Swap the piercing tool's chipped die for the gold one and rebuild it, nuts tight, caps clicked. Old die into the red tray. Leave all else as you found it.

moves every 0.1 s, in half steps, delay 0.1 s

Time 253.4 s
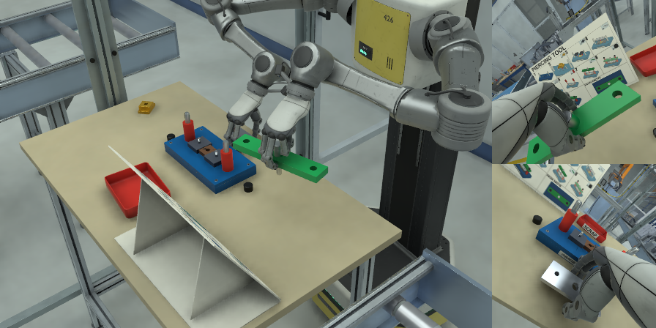C536 R489743609500600500420500440058t512513634i526587635m507587635r489544565e472672703 L511698524500600500563500578042t514479634i526422635m507421635r489453560e603659496

R499448497r500500504 Lt502457484
R491430490e496446494 Lt502457484
R471432469r500500502e495444481 Lt502457484
R453448449e495456470 Lt502457485
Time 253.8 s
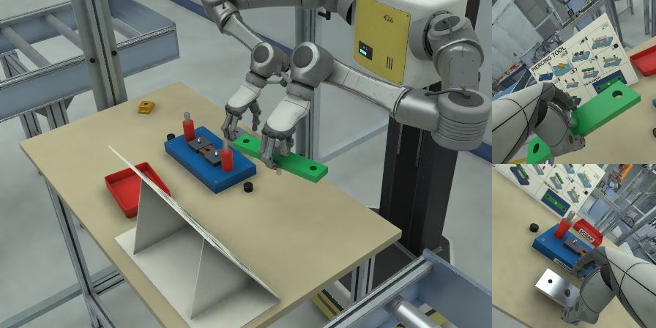C536 R488734608500600500420500440066t512510634i526592635m507592635r489543570e471666703 L511698524500600500563500578042t514479634i526422635m507421635r489453560e603659496

R439472435e495476459 Lt502457485
R435486431e497490454 Lt502457484
R436494428i500500501e498496445 Lt502457484
R442500428 Lt502457484
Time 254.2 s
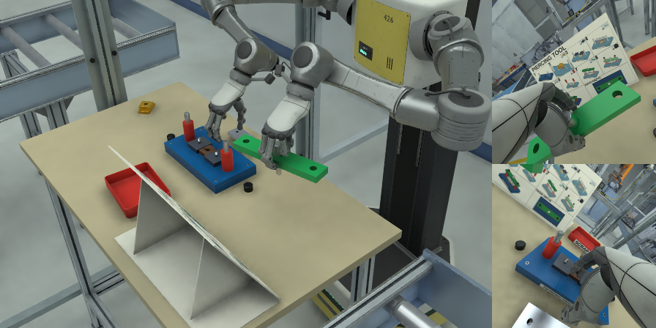C536 R476727596501600501420501440066t512509634i526592635m507592635r489543571e470659695 L511698524500600500563500578042t514479634i526422635m507421635r489453560e603659496

R468510434 Lt502457485
R493522446m500500501 Lt502457485
R506532468 Lt502457484
R504536491 Lt502457484
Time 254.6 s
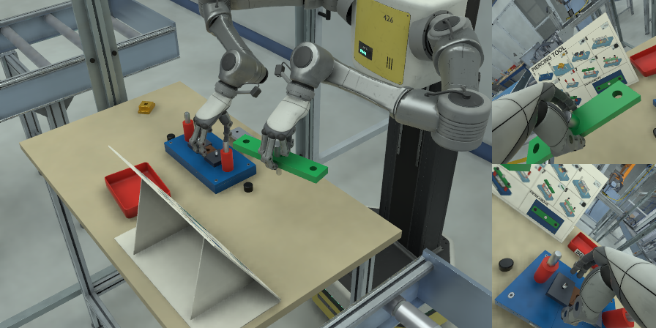C536 R469729582501600501420501440066t512509634i526592636m507592635r489543571e471661684 L511698524500600500563500578042t514479634i526422635m507421635r489453560e603659496

R503526503 Lt502457484
Lt502457484
Lt502457484
Lt502457484
